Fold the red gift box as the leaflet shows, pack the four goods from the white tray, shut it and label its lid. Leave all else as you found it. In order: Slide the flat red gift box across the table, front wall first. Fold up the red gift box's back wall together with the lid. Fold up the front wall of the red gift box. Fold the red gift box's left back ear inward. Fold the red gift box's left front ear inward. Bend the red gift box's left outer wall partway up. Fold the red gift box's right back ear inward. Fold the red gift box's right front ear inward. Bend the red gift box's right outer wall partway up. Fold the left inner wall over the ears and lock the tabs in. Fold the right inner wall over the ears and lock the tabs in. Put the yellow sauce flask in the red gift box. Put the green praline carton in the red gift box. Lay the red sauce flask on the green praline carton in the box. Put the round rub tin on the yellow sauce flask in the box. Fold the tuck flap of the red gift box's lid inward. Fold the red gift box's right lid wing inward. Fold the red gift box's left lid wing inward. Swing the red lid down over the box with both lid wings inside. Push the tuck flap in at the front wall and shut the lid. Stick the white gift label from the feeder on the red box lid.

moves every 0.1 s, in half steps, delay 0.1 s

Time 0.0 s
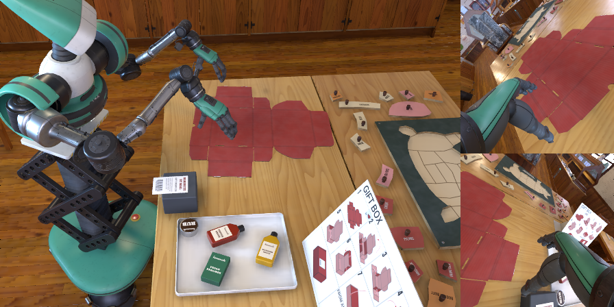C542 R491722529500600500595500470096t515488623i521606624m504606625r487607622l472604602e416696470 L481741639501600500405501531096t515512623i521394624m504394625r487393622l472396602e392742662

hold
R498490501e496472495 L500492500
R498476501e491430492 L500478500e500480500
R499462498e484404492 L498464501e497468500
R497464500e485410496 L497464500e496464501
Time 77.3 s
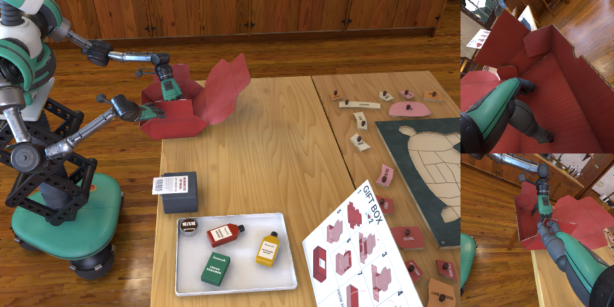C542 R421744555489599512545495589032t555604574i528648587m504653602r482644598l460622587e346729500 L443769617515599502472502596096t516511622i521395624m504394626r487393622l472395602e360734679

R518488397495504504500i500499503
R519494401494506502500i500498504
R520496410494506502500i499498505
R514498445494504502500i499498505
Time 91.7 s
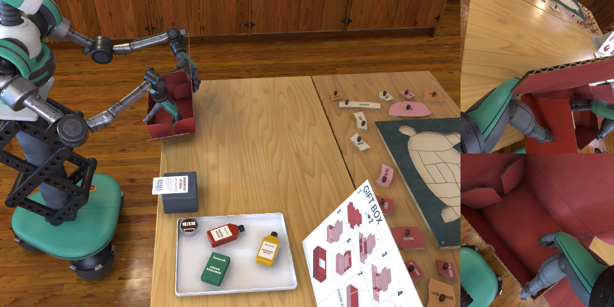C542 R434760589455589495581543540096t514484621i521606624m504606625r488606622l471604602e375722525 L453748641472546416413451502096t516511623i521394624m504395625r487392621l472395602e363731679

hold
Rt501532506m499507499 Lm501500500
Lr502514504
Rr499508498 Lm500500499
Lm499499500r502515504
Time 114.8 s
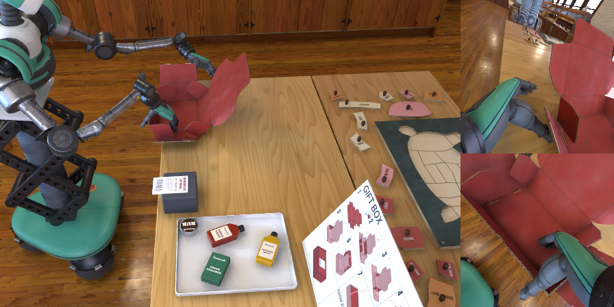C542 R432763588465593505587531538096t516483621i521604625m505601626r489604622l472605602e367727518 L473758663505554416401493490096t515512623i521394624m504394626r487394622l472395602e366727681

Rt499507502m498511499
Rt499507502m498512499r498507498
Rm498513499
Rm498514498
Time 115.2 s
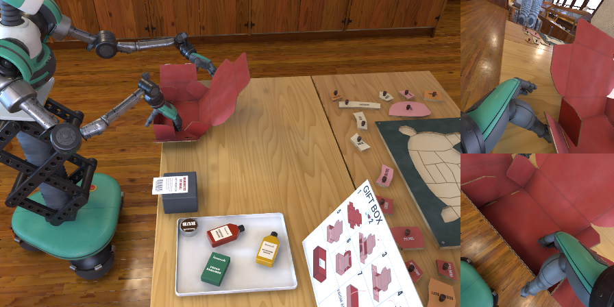C542 R435763588464593504587532538096t515487622i521604625m505602626r487609621l472605602e369726520 L474758663505555416401493490096t515512623i521394624m504394626r487394622l472395602e367725681

Rt500506501m497513498r500499500
Rm497512498r501497501 L504502499
Rm497511498r501497501
hold
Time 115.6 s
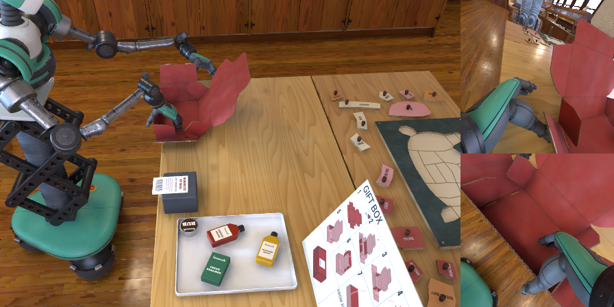C542 R435763588465593505587531539096t515491623i521604625m505608625r487609621l472605602e369726520 L474758663505555416401493490096t515512623i521394624m504394626r487394622l472395602e367725681

Rt500501500m496508500
Rm496505501
Rm496503501
Rm497500501
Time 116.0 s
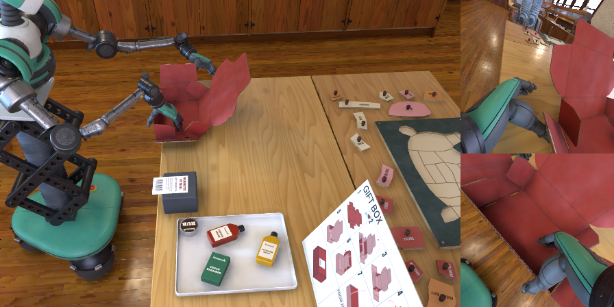C542 R435763588466594505587530539096t515492623i521604625m504613624r488607621l472605602e369726520 L475758663505555416401493490096t515512623i521394624m504394626r487394622l472395602e367725681

Rm497499501
Rm497498501
Rm497496501
Rt500501500m497495501
Rm497494502
Rm497493502
Rm497492503
Rm497491503
Rm497490503
Rm497489503
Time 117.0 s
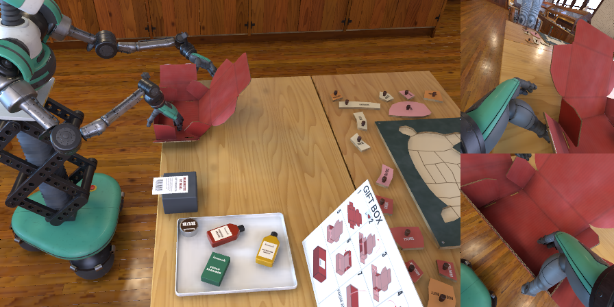C542 R435763589466594505587530539096t516491623i521604625m504612624r488607621l472605602e369726520 L475758663505555416401493490096t515512623i521394624m504394626r487394622l472395602e367725681

Rm498488503
Rm498487503
R495522494498502511500m498488503 L499502486498500501500
R498522494501504514500m498489503 L495502459495498504500
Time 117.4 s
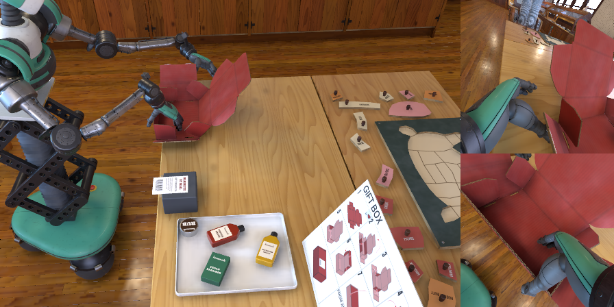C542 R435763588466594505587530539096t516491623i521604625m503607625r488607621l472605602e369726520 L475758663505555416401493489096t515512623i521394624m504394626r487394622l472395602e367725681

R500522493505504516500 L496504438492498503500
R501524492506504518500 L505504429492500503500
R500524493503502518500t499501501m499493502 L508500434493504508500
Rm499495502 L502492446496512518500t501500500
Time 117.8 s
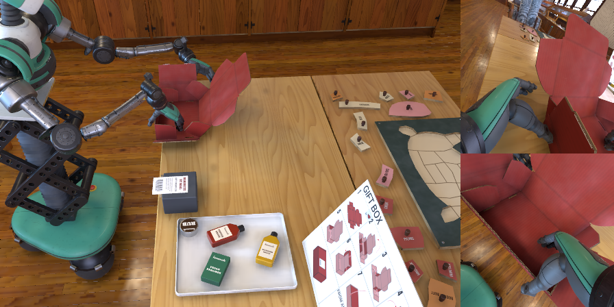C542 R437763588462592511587531538096t517490623i521604625m504603626r488606621l472605602e369726521 L474758649503550413401489490096t514512623i521394624m504394626r487394622l472395602e366729676

Rt497503500m498496501 L491484457501518524500
Rm498497501r499501500 L482476466504522529500t503501500
Rt497505501m498498501 L475474466505522534500
Rm499499501 L470472463506520535500t508502500
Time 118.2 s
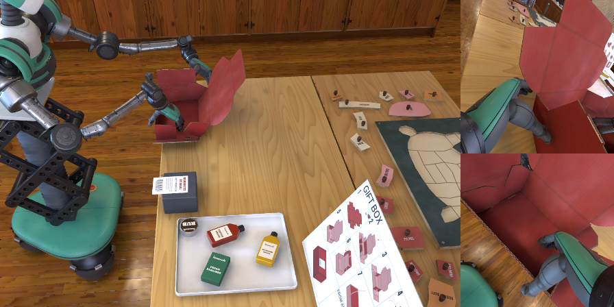C542 R437763588462592511587531538096t516490622i521604625m504602626r488606622l472605602e369726520 L470755643483550415404473503096t509511623i521394624m504394626r487394622l472395602e371723675

Rm499500501r499502500 L465476466505512534500t510502500
R494528495498500514500m499502501 L464482475503500528500t513502500
R493528498m499502501e506498505 L470490483503494520500t513502500
Rm499503501r498502500 L482496486t511502499
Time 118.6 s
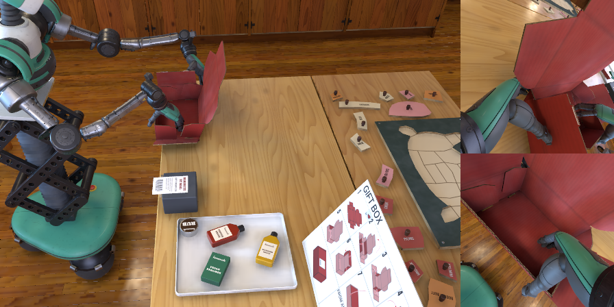C542 R437763588462592512587531538096t514489622i521604625m504602626r488606622l472605602e369726520 L462750639469546417412453507096t514514622i521393624m504394626r487394622l472395602e373720675

Rm499503500r498502500 L494500489t509502499
Rt501504501m499504500 Lt507502499m500501500r500502500
Rm499505500 L500502490502502503500i500502501
Rm499505500r498502500 Lt503500500r500503501
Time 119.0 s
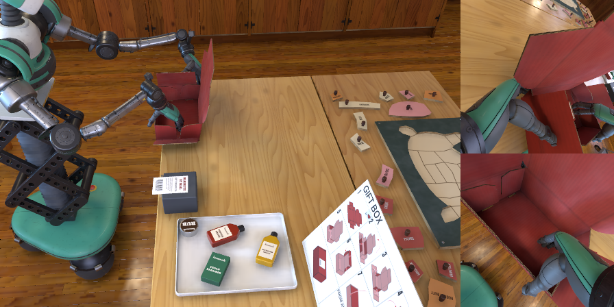C542 R436762588462592511587531538096t514491623i521604625m504603626r488607622l472605602e369726519 L461749639469546417413451506096t522518620i521394624m504392625r488391621l472395602e371723675

Rt502503501m499506500 L500502490501502502500t501499500i499502501m500502500
Lt500499500r499504501
Rm499507500 Lt499498500m500503500r499505501
Rm500507500 Lt497497501
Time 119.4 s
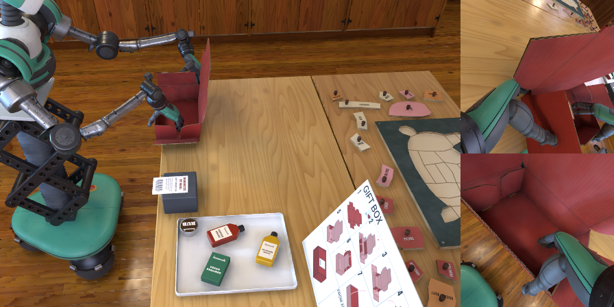C542 R436762588462592511587531538096t515490623i521604625m504603626r488607622l472605602e369726519 L460749639469546417413450506096t521518620i521395625m504393625r488391621l472395602e370724675

Rt501503501m500508500 Lt499496502r499505502
Lt496495502i500499500m499502501
Rm500509499r497502499 Lt499494503
Rt501502501m500510499 Lt498493503i501499500r500506502
R496528498
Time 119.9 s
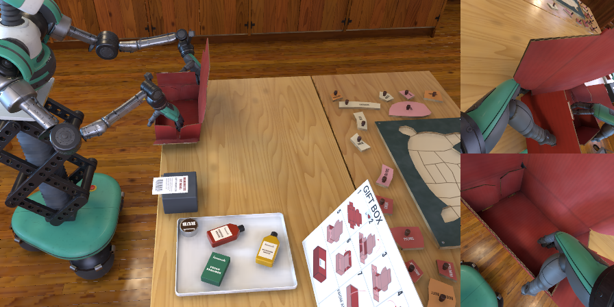C542 R436762588462592511587531538096t515490623i521604625m504603626r488607622l472605602e369725519 L460749639468545417414450506096t519517621i520395625m504393625r487391621l472395602e371724675

Rm500511499r497501500 Lt501493502r500507502
Lt501493502i500499500
Rm500512499 Lt500492502m500503501r500508502
Rt501503500m500512498 L503504490t499493502
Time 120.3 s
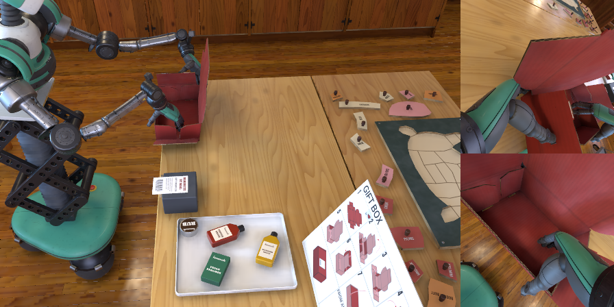C542 R436762588462592511587531538096t516489623i521604625m504604625r487608621l472605602e369725519 L460749639468545417414450506096t519515622i521395624m504393625r487391621l472395602e371723675

Rm500513498 Lt499493502
Rt500503500r498500501 Lt499493502m501503500r500509502
Rt499502501m500514498 Lt499493502
Rr498499501 Lt499492502
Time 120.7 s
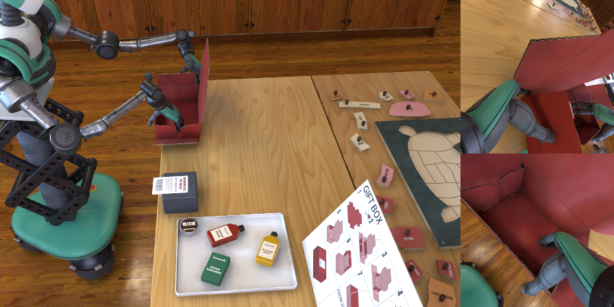C542 R436762588462592511587531538096t516491623i521604625m504604626r488608621l472605602e369725519 L461749639468545417413450506096t519514622i521394624m504394625r488392621l472395602e371723675

Rt500502501m500514498 Lt498491502
Rm500513498 L503504488504500499500t498491502r500509502
L504504479506492498500t498491502
Rt500502500r498499500 L506506471507484492500t498491502e472532509
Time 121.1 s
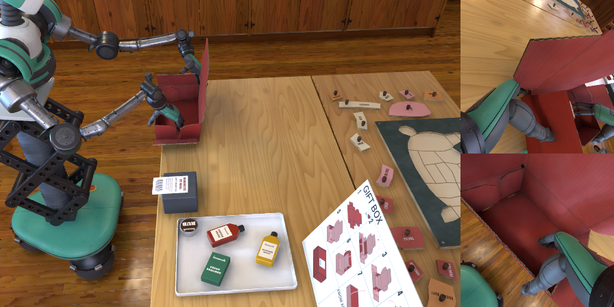C542 R437762588462592511587531538096t516490623i521604625m504607625r487607622l472605602e369725519 L461749638471546416413451503096t517512623i521394624m504394625r488393621l472395602e370725675

L502510466509480486500t499491502r499509503e459542515
Rm501511499 L498514467511480482500t499491502m500501500e451548511
L495514466513480478500m499499500
Rm502510499 L493516468514480475500t500496501
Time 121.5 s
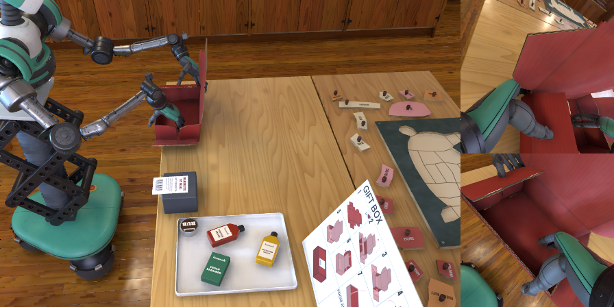C542 R437762588463592511587531537096t516491623i521604625m503608625r486607622l472605602e369725519 L462751635488552416409460488096t516507624i521394624m504396625r488394622l472395602e363731678

Rr501500500 L492518473516484471500t500499500m500498500
L493520480518486471500t499502498
Rm500507500 L496516488521484474500t497501499r500506501
Rm499505500 L499512496522480479500t496499500i500502501
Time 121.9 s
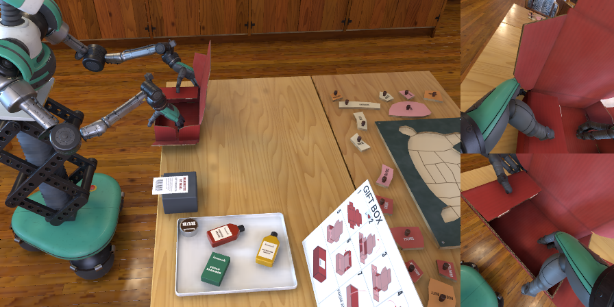C542 R437763588462592511587531538096t516490623i521604625m506613624r487606622l472605602e369725519 L461754632513561422406482471096t519510623i521393624m504394625r486397623l472395602e351742678

Rm498502501r501501500 L501506504517472490500r501503500
Rm497500501 L498504511512464496500t495496501i499503501r501501500
Rm497498502 L496504515510462500500r501496499
Rm497497502 L495504514510464503500r500494499e483510490
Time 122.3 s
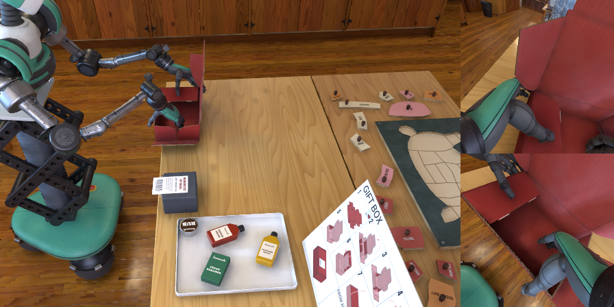C542 R437763588462592512587531538096t516490623i521604625m506614624r487607622l472605602e369725519 L461755634531566432414489449096t517511623i521395624m504394625r488399623l472395602e345746674

Rm496495502 L497506512507470502500t496496500r500495499e490504503
Rm496494502r500500499 L497506510506480501500i500499500r500497499e491504502
Rt499502501m496492503 L499508506504490502500t496496501e495504496
Rm496491503 L502506503503496500500e499502498
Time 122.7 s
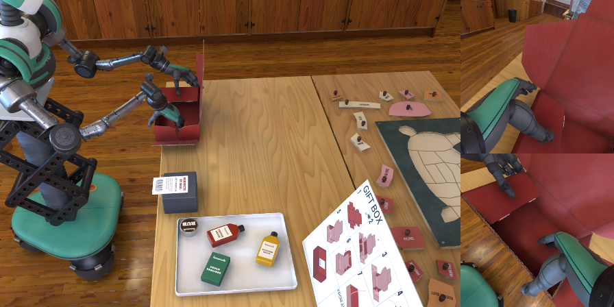C542 R437763588462592512587531538096t516490623i521604625m506613624r487607621l472605602e369725519 L460755636540569439423489437096t517510622i521395624m504394625r488394622l472395602e344746674

Rm496490503
Rt499504501m496489503r500500501 Lt495497500
Rt499505501m496488503
Rm496486504 Lt495497500
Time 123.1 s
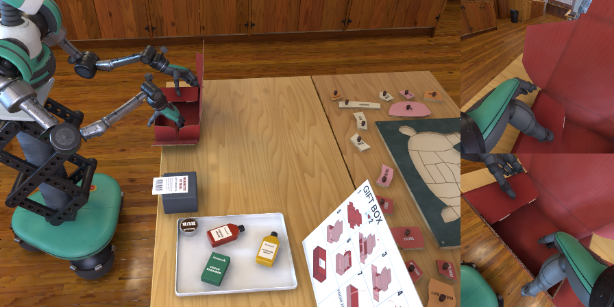C542 R437763588462592512587531539096t515489622i521604625m505613624r487607621l472605602e369726519 L460755636541569440424489436096t516510623i521396625m504394625r488393622l472395602e344746674

Rm496485504
Rm497486503
Rm497487503
hold
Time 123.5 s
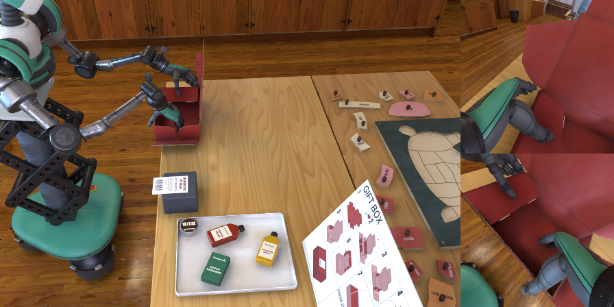C542 R436763588462592512587531539096t516490623i521604625m503605626r488608622l472605602e369726519 L460755636541569440424489436096t516510623i521396625m504394625r488393622l472395602e344746674

Rm499494501
Rm499497500r499498500
Rm500499500
Rm500503500
Rm500505500r498497502
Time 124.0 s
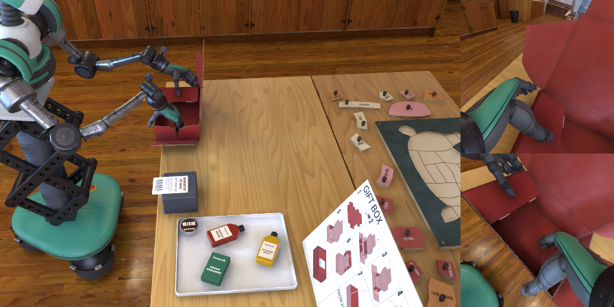C542 R436763588461592511587532538096t516490623i521604625m502598627r489608620l472605602e369725520 L460755636541569440424489436096t516510623i521396625m504394625r488393622l472395602e344746674

Rm501506499
Rm501508499
Rm501508499r497496502
Rm501508499
Rt498502500m501508498 Lt497491503i500502501m500502500r500502500l500502501
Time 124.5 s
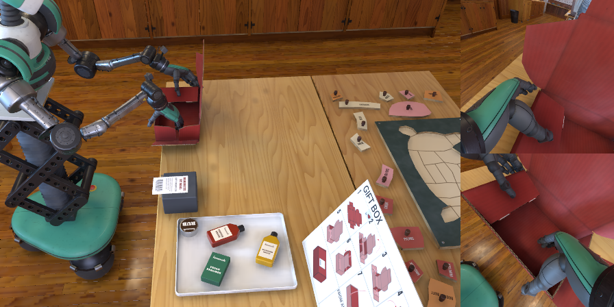C542 R436763588462592511587532538096t515490623i521604625m503601626r489608621l472605602e369725520 L460755636541569440424489436096t516510623i521396625m504394625r488393622l472395602e344746674

Rm501509498r497495502 L503508500503498500500t499487503i500505501m500505500r500505500l500504502
Rm500508499r496495502 L500508497504494499500t499490502r500505500e498500504
L500510493504492499500t499494500i501505500m500505500r500505500l500501501e499498506
Rt499501501r496494502 L500510493504490499500t499497500i501504500m500505500r500505500e499498506
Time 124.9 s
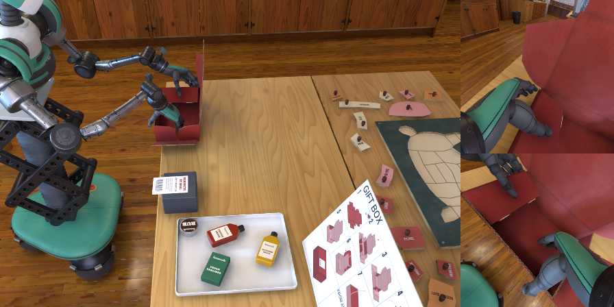C542 R436763588462592511587532538096t515491622i521604625m504606625r488608621l472605602e369725520 L459755635543570443426490433087t516503625i521402626m504399625r488399622l472399604e344746674

Rt500501501 L500510493503490500500t499496500i500504500m500505500r500505500
Rr497494502 L500510493503492500500t498495500i500504500m500505500r500505500l500503501
L498510494503492500500t498495500i500499500m500505500r500505500l500503502
Rr497494503 L498508497504490502500t498495500m500505500r500505500l500501501e501500502
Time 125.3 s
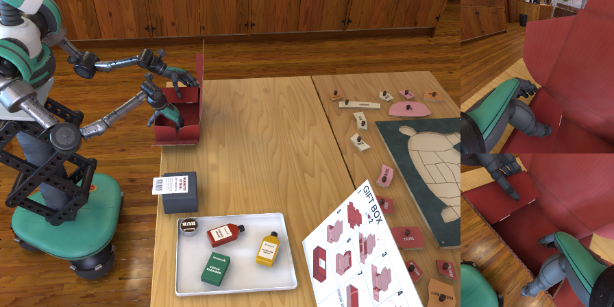C542 R436763588462592511587532538096t515488622i521604625m504606625r488608621l472605602e369725520 L459756634546570446430491429080t517500624i521404625m504405625r488405622l472401605e344746674

L497508500502490503500t498495500m500505500r500505500l500499500e503498508
Rt500504501 L497508500502490503500t498495500m500505500r500505500l501502501e503498508
Rm500505499r497493502 L497510500501490502500t498495500m500505500r500505500l501504502e497500500
Rt500503500 L496510501500488500500t498495500m500505500r500505500e494504492
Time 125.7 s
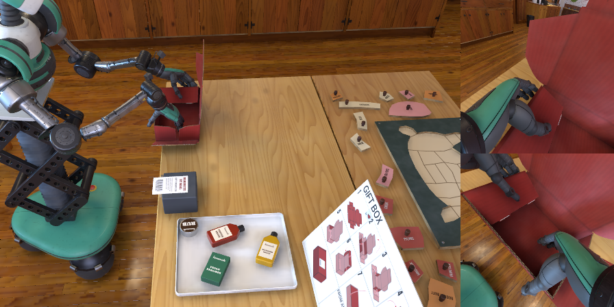C542 R436763588462592511587531538096t515489623i521604625m504607625r488608622l472605602e369725520 L457756634549572450436491424073t517496624i521403626m504411625r488412622l472402606e344746674

L496508501500486500500t498495500m500505500r500505500l500504502e495504494
Rt500502500m500504499 L493508500503484500500t498495500m500505500r500505500l500504502e499502498
Rt500502501r497493502 L494508502503486500500t497495500m500505500r500505500l500504502e501500502
Rm499503500r497493502 L494510502501486502500t497495500m500505500r500505500l500505501e501500502
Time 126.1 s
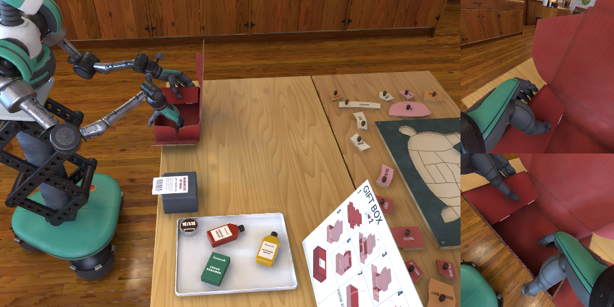C542 R437763588462592511587531539096t516490622i521604625m504608625r488607622l472605602e369725520 L455757634555572456445491417066t518492624i521403626m504418625r488419622l473409608e344747673

L494512502501484502500m500505500r500505500l500505501e504498499
L494512502502484503500t497496500m500505500r500505500l500505500e506496498
Rm499502500 L493514500504484505500t497496500m500505500r500505500l500505500e509496496
L493514500506484505500t496501500m500505500r500505500l500504500e511496494
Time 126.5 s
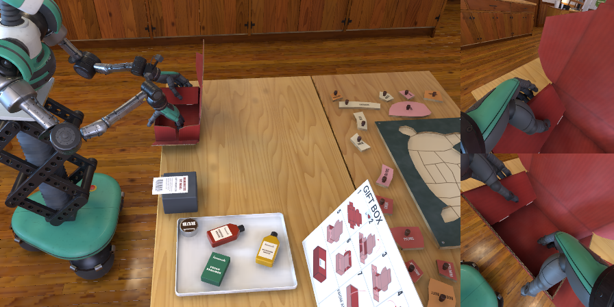C542 R437763588462592511587531539096t516488622i521604625m504608625r488607622l472605602e369725520 L454758635558573463454491412060t519489625i521403626m504424625r488424622l473415609e344746673

Rr497493502 L493514500505484504500t496501500m499500500r500501500e511496494
Rt499503500m499501500 L496512501504484505500t497487499i500506501m500502499r500492500l500499500e512494496
L496514501505484506500t499472495i499515502m500506498l500499500e515492494
Rt499503501 L497514502508486507500t500462489i499520501m500510497e518492494
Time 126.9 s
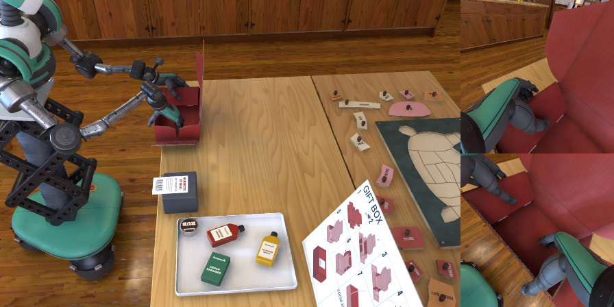C542 R436763588462592511587531539096t516490623i521604625m504608625r487607622l472605602e369725520 L452761635560575472465493407052t518484625i521407626m504427625r488422622l473417609e347745672

Rt499502501m499500501r497492502 L500512503509488508500t501471491e516492491
L500512503507488510500t500480493i500514497m500515496r500503500l500503500
L500508503507488510500t500483494i500516495m501521495r500509500l500509500
L498510504507488510500t501484494m501521495r500514500l500514500
